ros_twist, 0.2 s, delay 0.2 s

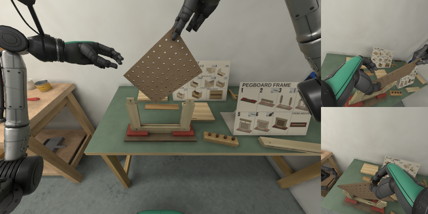R 500 -42 497, 2 49 -87, 100 -8 -1, 0, tips 15 34 123, 23 46 124, 6 48 124, -10 43 56, -22 42 51. L 487 150 420, -5 -88 -47, -100 5 1, 36, tips 15 -21 124, 24 -72 125, 6 -72 125, -10 -40 66, -21 -39 59. Base. Head 0 39. Camera 104 0 557, 75 0 -66, 0 -100 0

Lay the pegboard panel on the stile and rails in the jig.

right_twist: {linear: {x: 0.003, y: -0.003, z: -0.009}, angular: {x: 0.00, y: 0.00, z: 0.00}}
right_gripper: {position: 0.000}
right_thumb: {thumb_x: 0.000, thumb_y: 0.000, thumb_z: 0.000}
right_index: {index_x: 0.000, index_y: 0.000, index_z: 0.000}
right_middle: {middle_x: 0.000, middle_y: 0.000, middle_z: 0.000}
right_ring: {ring_x: 0.000, ring_y: 0.000, ring_z: 0.000}
right_little: {little_x: 0.000, little_y: 0.000, little_z: 0.000}
left_twist: {linear: {x: -0.002, y: -0.025, z: 0.013}, angular: {x: 0.00, y: 0.00, z: 0.00}}
left_gripper: {position: 0.036}
left_thumb: {thumb_x: 0.000, thumb_y: 0.000, thumb_z: 0.000}
left_index: {index_x: 0.000, index_y: 0.000, index_z: 0.000}
left_middle: {middle_x: 0.000, middle_y: 0.000, middle_z: 0.000}
left_ring: {ring_x: 0.000, ring_y: 0.000, ring_z: 0.000}
left_little: {little_x: 0.000, little_y: 0.000, little_z: 0.000}
cmd_vel: {linear: {x: 0.000, y: 0.000}, angular: {z: 0.00}}
head: {pan: 0.00, tilt: 0.00}
